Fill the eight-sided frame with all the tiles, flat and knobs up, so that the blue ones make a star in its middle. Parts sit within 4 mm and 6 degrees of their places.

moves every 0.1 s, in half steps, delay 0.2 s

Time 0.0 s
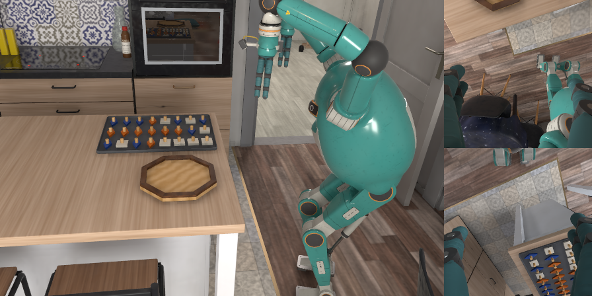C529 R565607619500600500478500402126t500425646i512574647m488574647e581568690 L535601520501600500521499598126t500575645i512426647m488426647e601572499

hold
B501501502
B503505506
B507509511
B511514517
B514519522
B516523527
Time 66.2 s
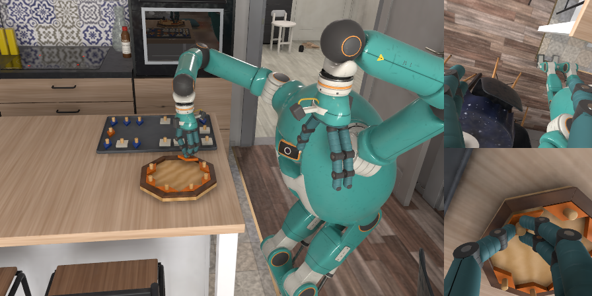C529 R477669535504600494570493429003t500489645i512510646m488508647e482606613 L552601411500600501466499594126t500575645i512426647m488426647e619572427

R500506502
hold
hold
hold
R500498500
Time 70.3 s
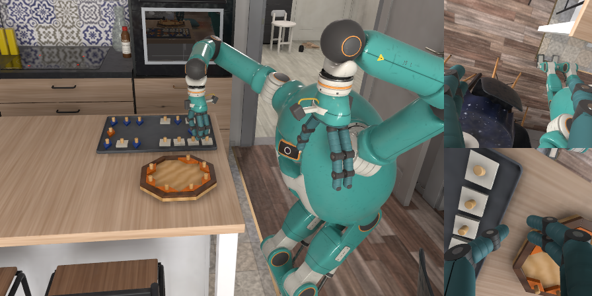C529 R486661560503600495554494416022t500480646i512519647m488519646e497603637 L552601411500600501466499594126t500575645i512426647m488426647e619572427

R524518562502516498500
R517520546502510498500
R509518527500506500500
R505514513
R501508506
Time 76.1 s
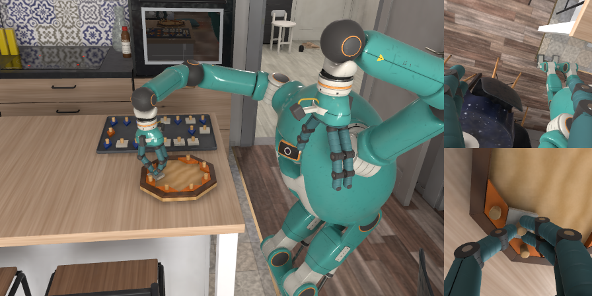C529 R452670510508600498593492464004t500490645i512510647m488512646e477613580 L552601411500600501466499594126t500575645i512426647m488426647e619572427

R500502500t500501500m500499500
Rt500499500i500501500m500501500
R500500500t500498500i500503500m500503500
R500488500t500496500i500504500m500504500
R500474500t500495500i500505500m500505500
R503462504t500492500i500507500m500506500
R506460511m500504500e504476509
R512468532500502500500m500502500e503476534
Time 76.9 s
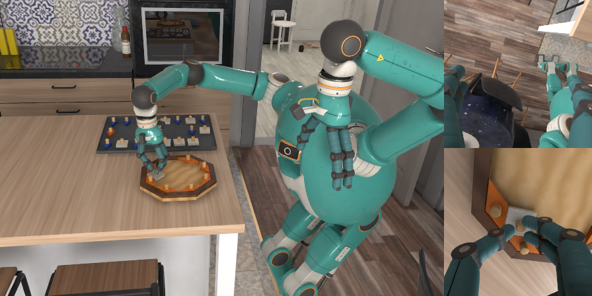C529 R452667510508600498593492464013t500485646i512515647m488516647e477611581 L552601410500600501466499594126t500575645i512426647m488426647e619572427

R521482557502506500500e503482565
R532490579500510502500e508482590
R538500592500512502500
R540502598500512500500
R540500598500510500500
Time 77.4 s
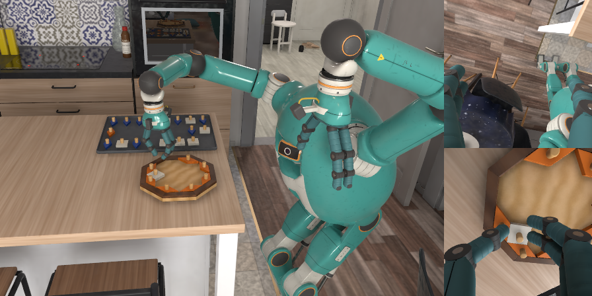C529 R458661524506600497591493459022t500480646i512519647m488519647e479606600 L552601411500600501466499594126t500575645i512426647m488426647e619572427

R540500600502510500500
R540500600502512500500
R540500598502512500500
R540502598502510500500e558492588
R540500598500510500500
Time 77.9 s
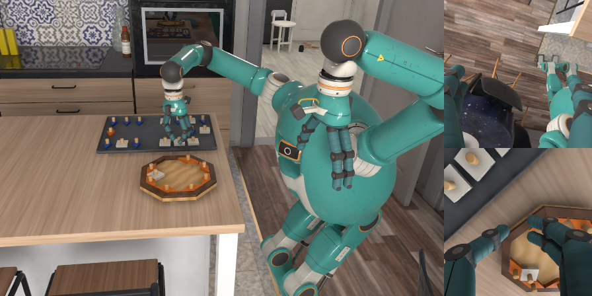C529 R469661552505600497586494449022t500480646i512519647m488519647e490605628 L552601411500600501466499594126t500575645i512426647m488426647e619572427

R542500598500512500500
R542500598502512500500
R540500598502510500500
R537506595502510500500
R535512587502510500500
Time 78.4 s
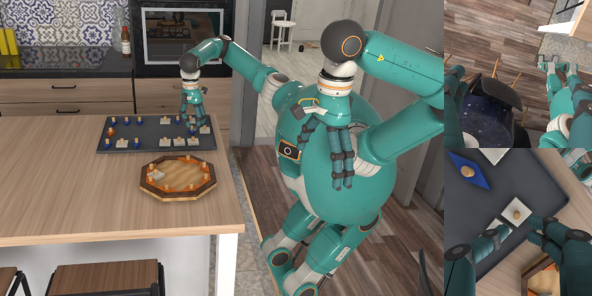C529 R481661579504600497580495440022t500480646i512519647m488519647e512605652 L552601411500600501466499594126t500575645i512426647m488426647e619572427

R530516570500508500500
R521520553500506500500
R512518532
R505514515502502500500
hold
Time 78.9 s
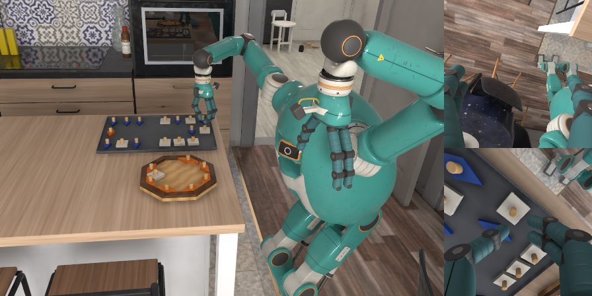C529 R489665599503600496575495434022t500480646i512519647m488519647e532606661 L552601411500600501466499594126t500575645i512426647m488426647e619572427

R500502500
hold
hold
R500510500t500505500i500495500m500495500
R498520502500500498500
R498524502t500505500i500495500m500495500
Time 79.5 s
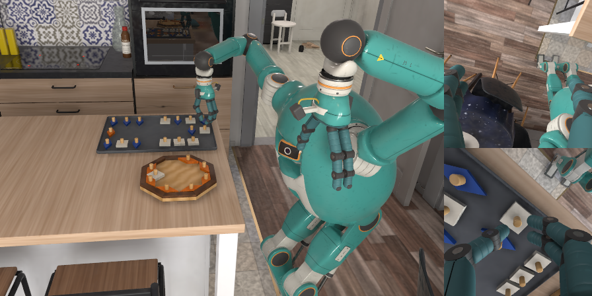C529 R489666600503600497575495434022t500480646i512519647m488519647e533606661 L552601411500600501466499594126t500575645i512426647m488426647e619572427

R498522500t500505500i500495500m500495500
R500516500t500505500i500495500m500495500
R500512500t500505500i500495500m500495500
Rt500503500i500494500m500495500
Rt500499500i500494500m500500499
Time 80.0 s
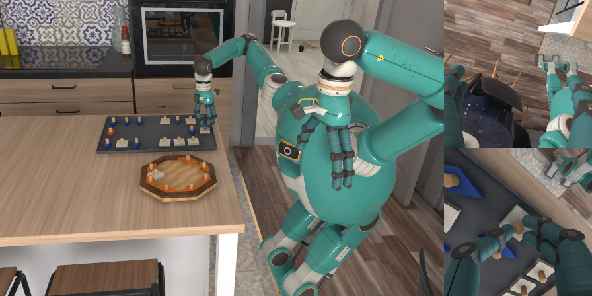C529 R489672600504600497575495434006t500488646i512512647m488512647e532605661 L552601411500600501466499594126t500575645i512426647m488426647e619572427

Ri500494499m500501499
Rt500504499i500498499m500497499
R500498500i500501499
R500484500t500505498
R500468500i500500499e503506504
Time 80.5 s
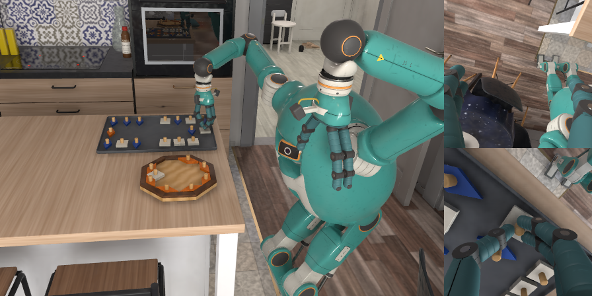C529 R489673600504600497575495434003t500488646i512507647m488511647e532605661 L552601411500600501466499594126t500575645i512426647m488426647e619572427

R499454496500502500500t500503499
R498448488500504500500
R491462467500514500500
R485480446500524500500
R479490427500532500500
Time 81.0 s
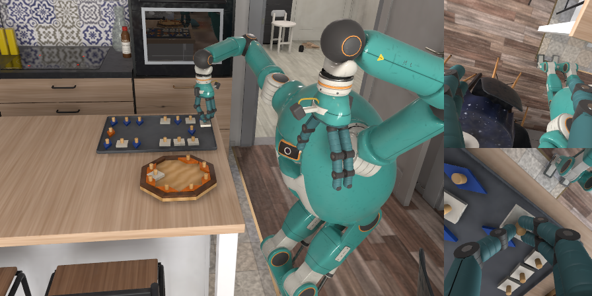C529 R488662598504600497573495432003t500490646i512508646m488511647e529606660 L552601411500600501466499594126t500575645i512426647m488426647e619572427

R478496417500536500500
R477500413500538500500
R476502411498538500500
R476500411498538500500
R477500413500538500500e434490433
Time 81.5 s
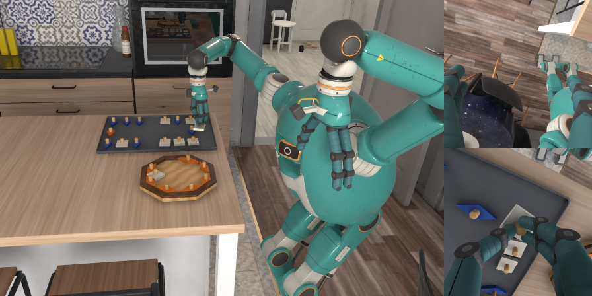C529 R483660577503600496547495412003t500490646i512509646m488511647e507605647 L552601411500600501466500594126t500575645i512426647m488426647e619572427

R477500413500538500500
R477498413498540500500
R479500412498540500500
R477500413500538500500
R477500413500538500500
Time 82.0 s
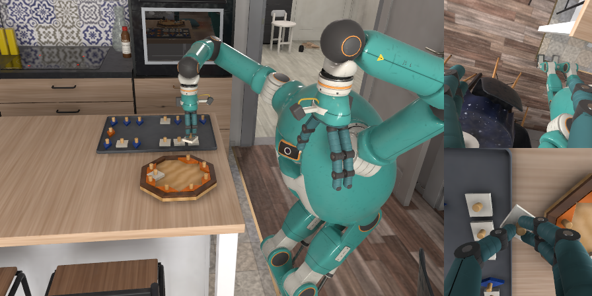C529 R476660552501600495512495401003t500490646i512509646m488511647e490603626 L552601410500600501466500594126t500575645i512426647m488426647e619572427

R479500412498538502500
R479500412498538502500e476492417
R477500413500538500500e481490414
R477498413500538500500
R477500413498538500500
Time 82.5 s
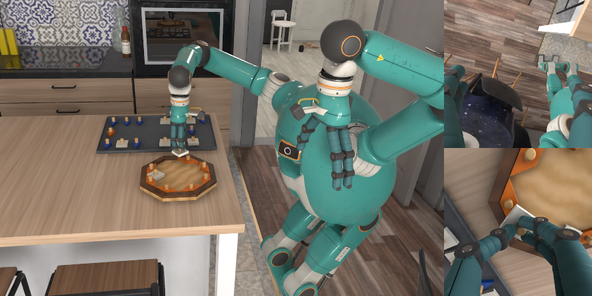C529 R470660528499600495476495403003t500490646i512509646m488511647e481602602 L552601411500600501466500594126t500575645i512426647m488426647e619572427

R479502414498536500500
R481504422500534502500
R484506438500528502500
R487508454498520500500
R492508471498512500500
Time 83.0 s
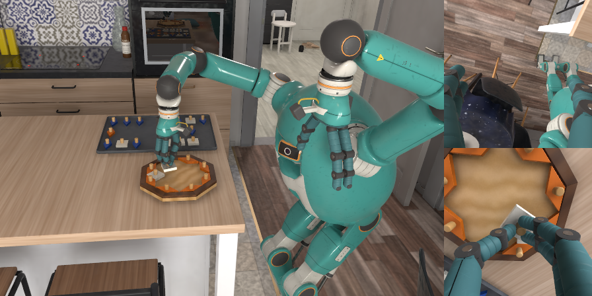C529 R464661505497600496445495417003t500490646i512509646m488511647e479603580 L552601410500600501466500594126t500575645i512426647m488426647e619572427

R495506487
hold
hold
hold
R500502500500504502500e502494500
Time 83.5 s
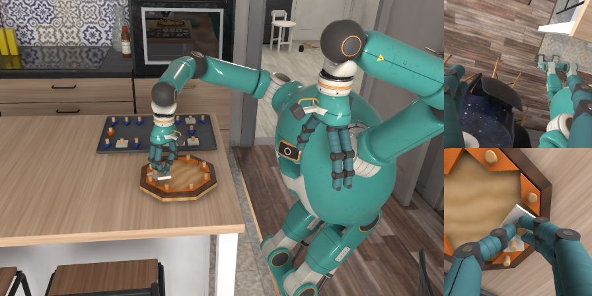C529 R462662499497600496439495421003t500490646i512509646m488511647e480604575 L552601411500600501466499594126t500575645i512426647m488426647e619572427

R502506500501508504500e502494498
R502510498501510504500
R502516500503510504500
R500516500502508502500
R500516500500504502500
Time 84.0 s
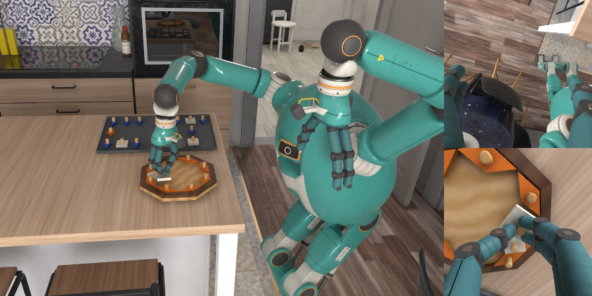C529 R462665499494600497433494426003t500490646i512509646m488511647e480604575 L552601410500600501466499594126t500575645i512426647m488426647e619572427

R500518500
R500518498
R495514495
R493508493
R495506495
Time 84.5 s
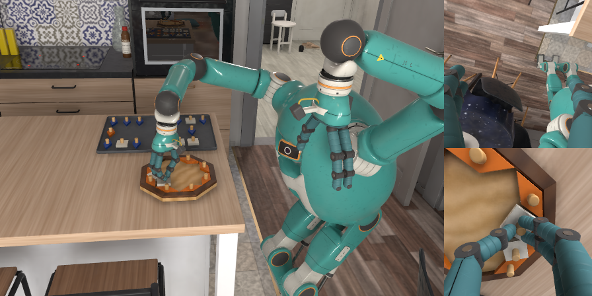C529 R462669499493600498432493427003t500490646i512509646m488511647e479606574 L552601411500600501466499594126t500575645i512426647m488426647e619572427

R498506498
hold
R500502500
R500502500500502500500
hold
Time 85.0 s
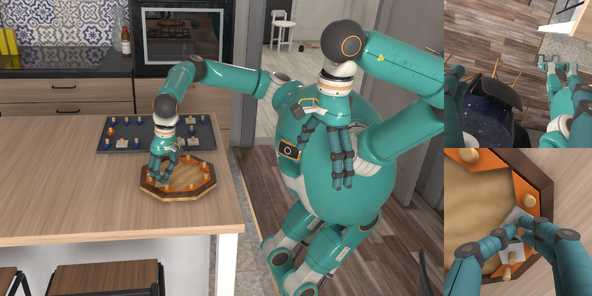C529 R461670498493600498432493427003t500490646i512509646m488511647e479607573 L552601411500600501466499594126t500575645i512426647m488426647e619572427

R500500500
hold
Rt500501500m500499500
R500502500t500499500i500501500m500501500
Rt500498500i500502500m500502500
R500500500t500496500i500504500m500504500
R500488500t500495500i500505500m500505500
R500474500t500492499i500509500m500508499e504482499
R501462504m500505499e507476503
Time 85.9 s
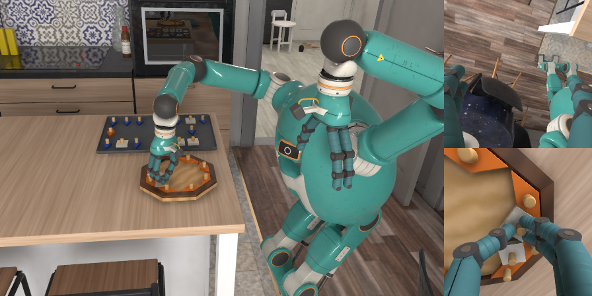C529 R461670498493600498432493427008t500487646i512511646m488514647e479606573 L552601411500600501466499594126t500575645i512426647m488426647e619572427

R500458512e506474511
R503470536500498500500e501480535
R506482562
R509492588500498498500
R510498602
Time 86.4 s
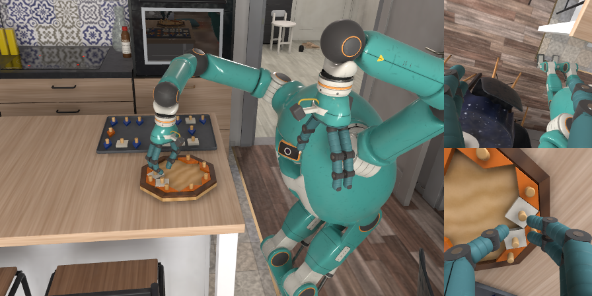C529 R461661504492600498432493427022t500480645i512519646m488519646e480601581 L552601410500600501466499594126t500575645i512426647m488426647e619572427

R511500608500498498500
R511500610e519496606
R511502610502498498500e527498607
R511502610502498498500e535500603
R509500610
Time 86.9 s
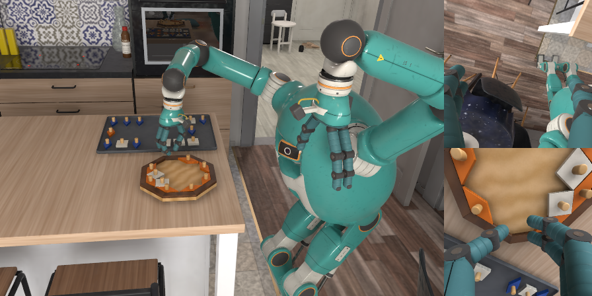C529 R465661533494600496433493426022t500480645i512519646m488519646e484600611 L552601411500600501466499594126t500575645i512426647m488426647e619572427

R509500610500498500500
R511500608500496498500
R511500608
R511500610502498498500
R511500610
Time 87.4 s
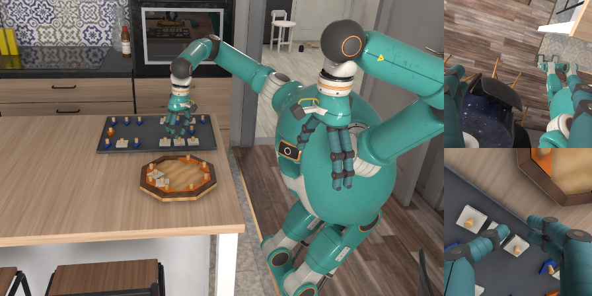C529 R468661563495600496435493424022t500480645i512519646m488519646e499603638 L552601411500600501466499594126t500575645i512426647m488426647e619572427

R511500608502498500500
R511500608500496500500
R511500610
R511500608500498498500
R510506604e574514534
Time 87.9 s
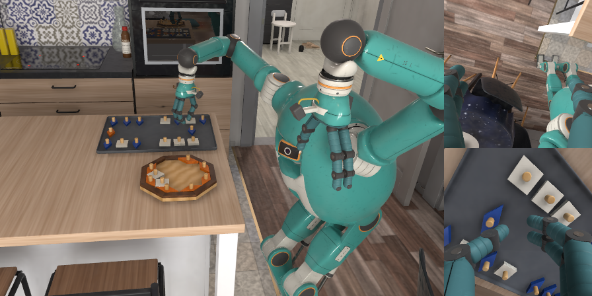C529 R471661594495600496437494423022t500480645i512519646m488519646e522606657 L552601411500600501466499594126t500575645i512426647m488426647e619572427

R509512598502498498500e567516528
R505516578e551512519
R505520558
R503518534
R501514516
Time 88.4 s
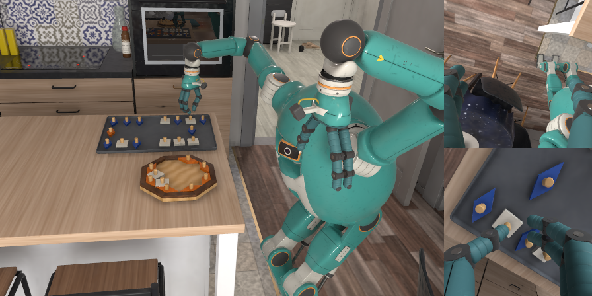C529 R474664619497600495438494422022t500480645i512519646m488519646e539609664 L552601411500600501466499594126t500575645i512426647m488426647e619572427

R501508506
hold
hold
hold
R498510498t500504500i500496500m500495500
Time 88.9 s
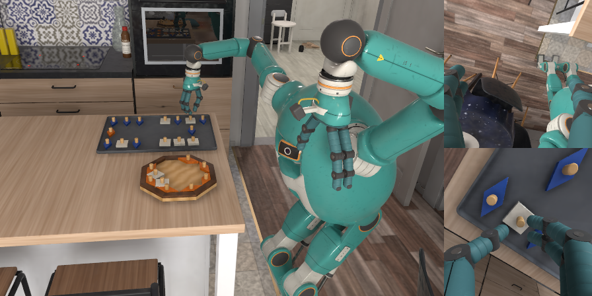C529 R474666623497600496438495422022t500480645i512519646m488519646e540609664 L552601411500600501466499594126t500575645i512426647m488426647e619572427

R495520497
R497524496t500504500i500496500
R498522498t500504500i500496500m500495500
R500516498t500504500i500496500m500495500
R500510500t500504500i500496500m500495500
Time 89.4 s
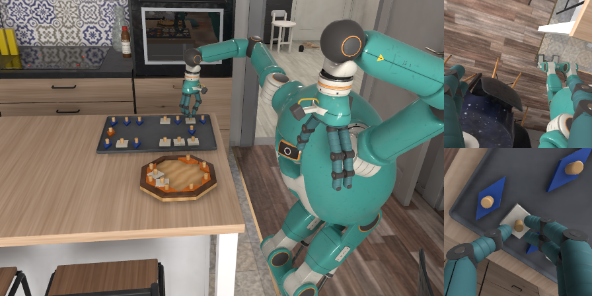C529 R473671622497600496438495422013t500484645i512515646m488514647e539609664 L552601411500600501466499594126t500575645i512426647m488426647e619572427

Rt500504500i500495500m500495500
R500502500t500499500m500499500
Ri500495500
Ri500495500
Ri500495500m500501500
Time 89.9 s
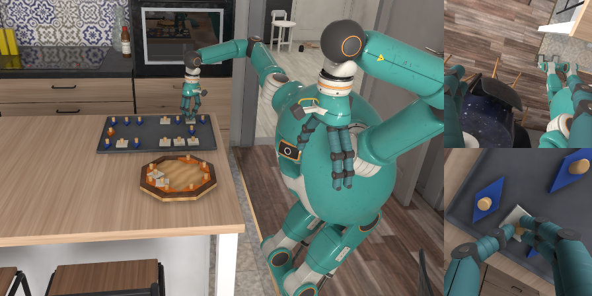C529 R473672622497600496438495422006t500486645i512509647m488510647e539609664 L552601411500600501466499594126t500575645i512426647m488426647e619572427

Rt500502499i500500499m500498499
Ri500501499
Rm500497499
Rt500502500
hold
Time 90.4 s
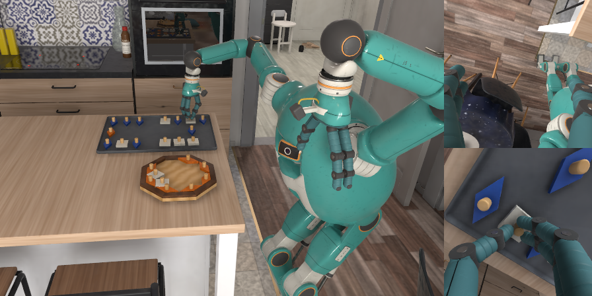C529 R473672622497600496438495422005t500486645i512507646m488510646e539609664 L552601411500600501466499594126t500575645i512426647m488426647e619572427

hold
R500484500
R500466500
R501454496500498500500
R501448485500496500500
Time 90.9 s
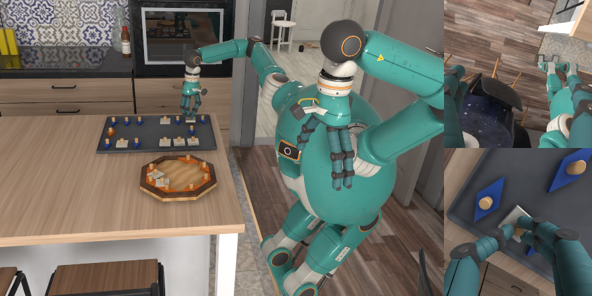C529 R473669622497600496438495422005t500487645i512507646m488510646e539609664 L552601411500600501466499594126t500575645i512426647m488426647e619572427

R500460459500492500500
R499478431500488500500
R500492408500484500500
R500498394500482500500
R499500390500480500500
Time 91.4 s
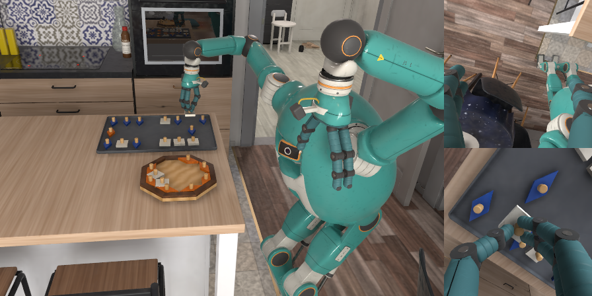C529 R473660608497600496446495416005t500487645i512507646m488510646e531607661 L552601411500600501466499594126t500575645i512426647m488426647e619572427

R501500390500480500500
R501500390500480500500
R501500390498480500500e420484436
R501500390498482500500e425480429
R501500390498482500500e428484422
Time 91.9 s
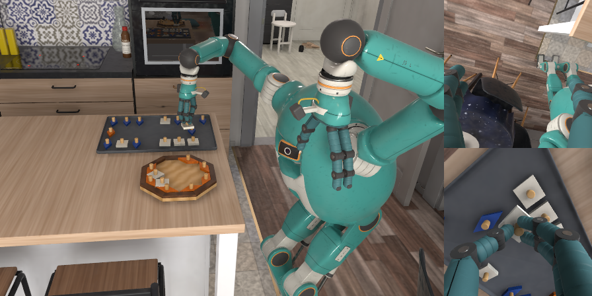C529 R473660577498600496463495407005t500487645i512507646m488510646e507604647 L552601411500600501466500594126t500575645i512426647m488426647e619572427

R501502390500480500500e430488416
R499500390500480500500e438488410
R499498390498480500500
R501498390498480500500
R501500390498480500500
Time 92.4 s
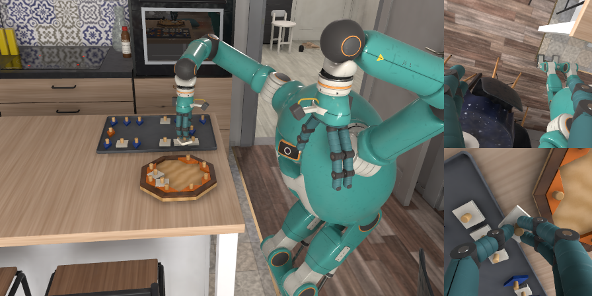C529 R473660546499600495480495402005t500487645i512507646m488510646e489600623 L552601410500600501466500594126t500575645i512426647m488426647e619572427

R501500390498480500500
R501500392500480500500e475500395
R501500392500480500500e485496395
R500502394498482500500e492502396
R499504402498484500500e498506407
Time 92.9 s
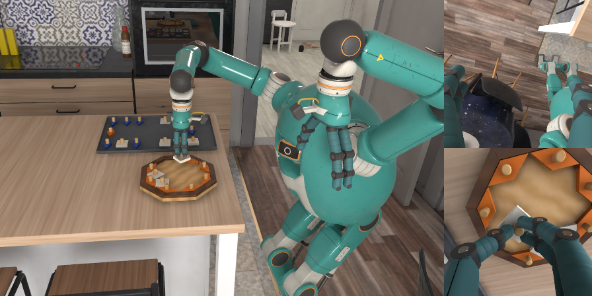C529 R474660516500600495500495400005t500487645i512507646m488510646e480600593 L552601411500600501466500594126t500575645i512426647m488426647e619572427

R501506420498486500500
R501508441498490500500
R499508465498494500500
R499504484
R501502496498498502500
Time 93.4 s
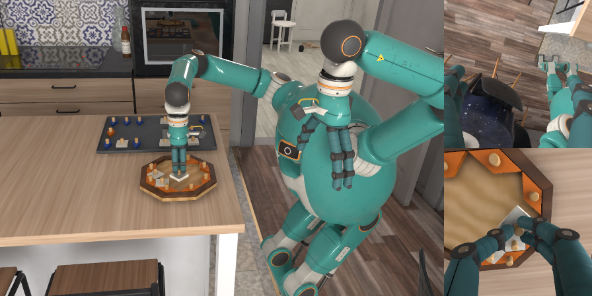C529 R474662496501600495511495401005t500487645i512507646m488510646e480603574 L552601410500600501466499594126t500575645i512426647m488426647e619572427

hold
R500500500500500500500
hold
hold
R500508500
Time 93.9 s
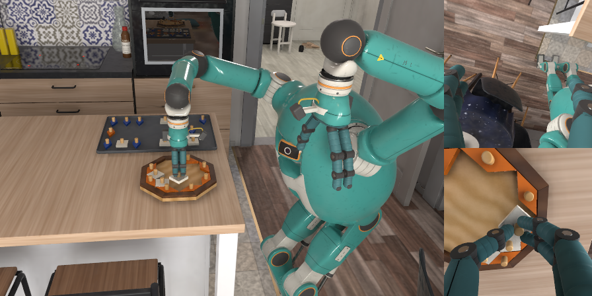C529 R474662495500600494512494401005t500487645i512507646m488510646e480603574 L552601411500600501466499594126t500575645i512426647m488426647e619572427

R500516500502498498500
R500520500502496498500
R500522500
R500522500
R500518500
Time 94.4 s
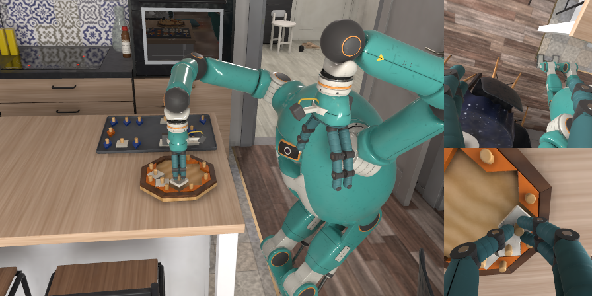C529 R474666495501600495514495401005t500487645i512507646m488510646e480605573 L552601410500600501466499594126t500575645i512426647m488426647e619572427

R499512496
R498508492
R499508494
R500508498
hold
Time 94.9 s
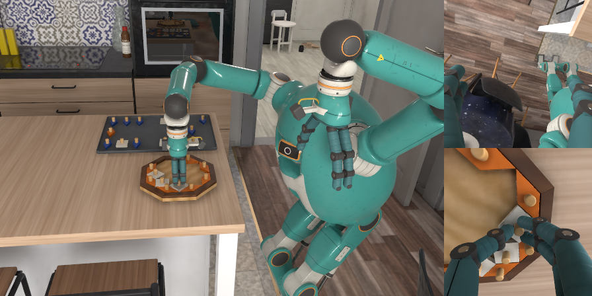C529 R474670494501600495514495401005t500487645i512507646m488510646e479607572 L552601410500600501466499594126t500575645i512426647m488426647e619572427

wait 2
Rm500499500
R500502500t500499500m500500501
Rt500498500i500502500m500502500
R500500500t500497500i500503500m500503500
R500488500t500496500i500505500m500504499
R500474500t500494500i500509500m500508500
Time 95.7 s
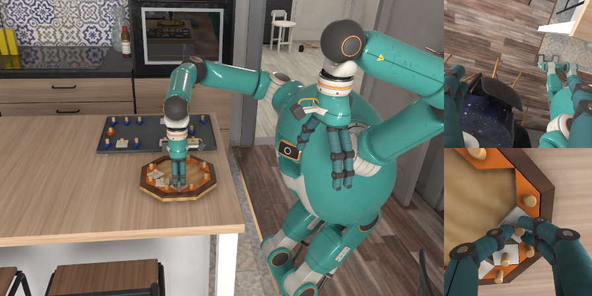C529 R474671494501600495513495401008t500485645i512509646m488511647e479608572 L552601411500600501466499594126t500575645i512426647m488426647e619572427

R501462504500498500500t500496500i500508501
R502458512500496500500i500506501e504476509
R502468532500490500500e502478530
R503482556500484500500i500502500e497486556
R504496581500478500500e493498581
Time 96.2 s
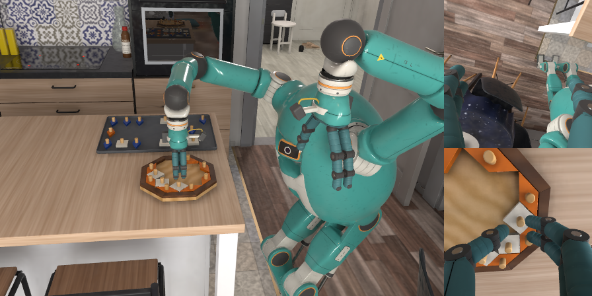C529 R474661497501600495518495402021t500480645i512518647m488519647e480602575 L552601410500600501465499594126t500575645i512426647m488426647e619572427

R504496593500474500500e497498590
R506500601502472500500e502502595
R506502601502470500500e509504596
R505500599500470500500e517500597
R507502600500472500500
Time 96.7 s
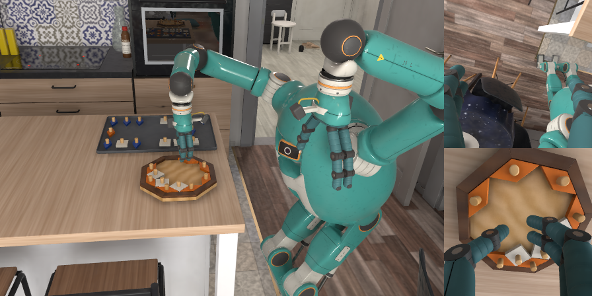C529 R475661523502600495541495409022t500480645i512519647m488519647e480602600 L552601411500600501466499594126t500575645i512426647m488426647e619572427

R507500600500472500500
R506502601502472500500
R505498599502472500500
R505500599502472500500
R506506595500472500500
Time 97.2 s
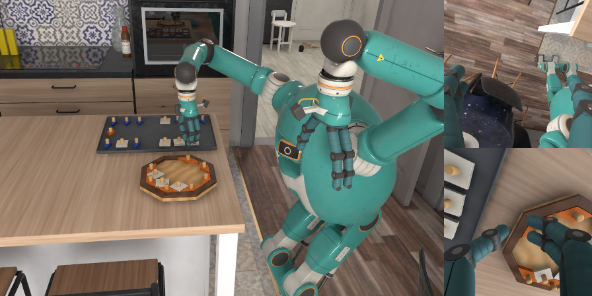C529 R477661551503600496564495424022t500480645i512519647m488519647e490604627 L552601411500600501466499594126t500575645i512426647m488426647e619572427

R505512589500474500500
R504516573502478500500
R502520553502484500500
R502518530500492500500
R501514514500496500500
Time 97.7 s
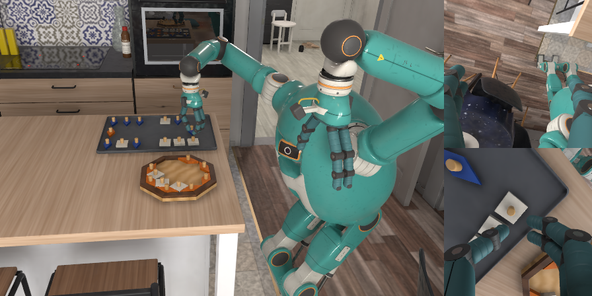C529 R479664573504600497579495440022t500480645i512519647m488519647e503606645 L552601411500600501466499594126t500575645i512426647m488426647e619572427

R499508506
hold
hold
hold
R502510498t500505500i500495500m500494500
R502520498
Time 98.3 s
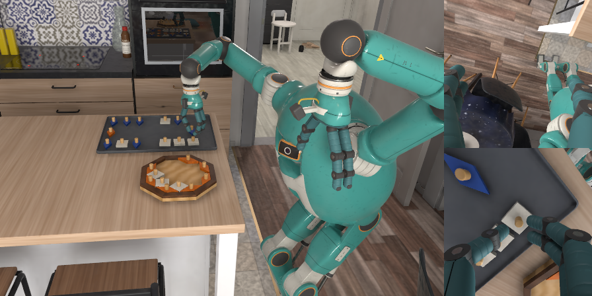C529 R479666575504600497581495441022t500480645i512519647m488519647e505606646 L552601411500600501466499594126t500575645i512426647m488426647e619572427

R500524498t500505500i500495500m500494500
R500522498t500505500i500495500m500494500
R500518500t500505500i500495500m500494500
R500510500t500505500i500495500m500494500
R500504500t500500501i500495500m500499499
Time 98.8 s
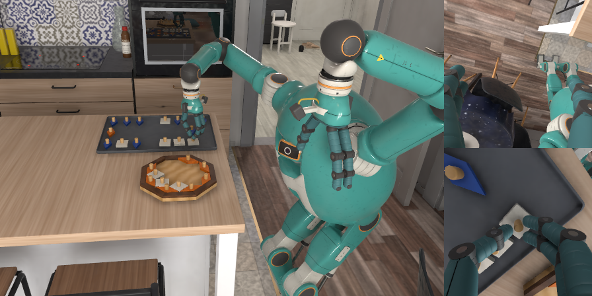C529 R479671574504600497581495441008t500487645i512513647m488512647e504608646 L552601411500600501466499594126t500575645i512426647m488426647e619572427

Rt500501500i500499500m500498499
Rt500503499i500499499m500498499
Rm500497499
R500498500i500498499m500496499
R500484500
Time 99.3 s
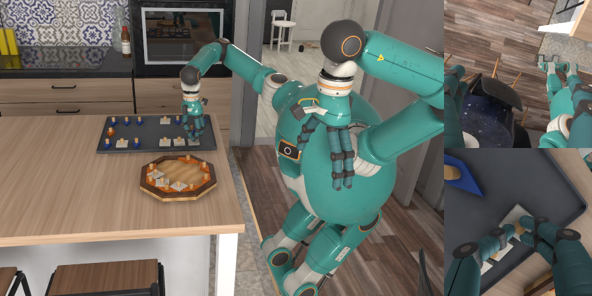C529 R479672574504600497581495441004t500488646i512510647m488509647e504608646 L552601411500600501466499594126t500575645i512426647m488426647e619572427

R500468500
R501454496
R501448485e493484487
R503460463e475484468
R504476436e456492452
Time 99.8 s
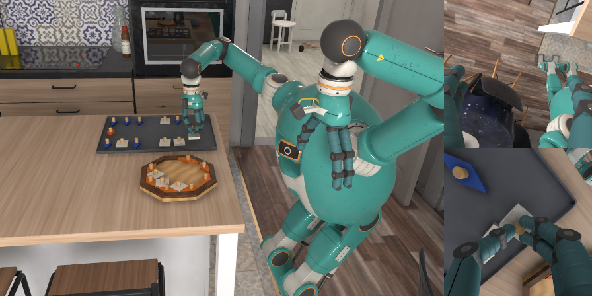C529 R479663573504600497581495441003t500488646i512510646m488508647e504606645 L552601411500600501466499594126t500575645i512426647m488426647e619572427

R505490413e442494432
R507498401500502500500e439494418
R508500396e444492411
R508502396500502500500
R508500396
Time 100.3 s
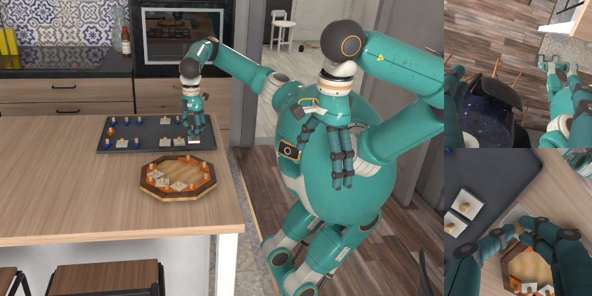C529 R481660550504600497580495440003t500488646i512510646m488508647e489603625 L552601411500600501466500594126t500575645i512426647m488426647e619572427

R508500396498502500500
R508498396
R509500398e482494400
R509502402498502500500e490494406
R509504409e495500411
